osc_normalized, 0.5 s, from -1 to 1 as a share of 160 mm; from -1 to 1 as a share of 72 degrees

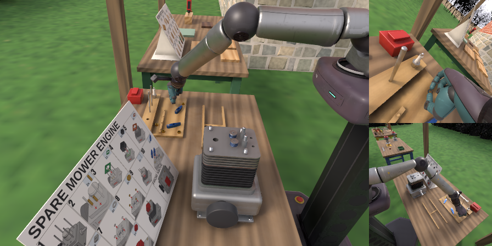R 635 -311 21, 0 0 -100, 27 -96 0, 3, tips 18 33 106, 18 59 108, 7 44 66, -10 40 58, -21 40 53. Base. Camera 527 687 628, 4 -81 -59, -100 -6 3

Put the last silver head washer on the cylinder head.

[-0.003, 0.001, 0.029, 0.000, 0.000, 0.000, 1.00, 0.000, 0.000, 0.000, 0.000, 0.000, 0.000, 0.000, 0.003, -0.010, 0.003, 0.005, -0.007, -0.003, 0.005, -0.007, 0.000, 0.000, 0.000]
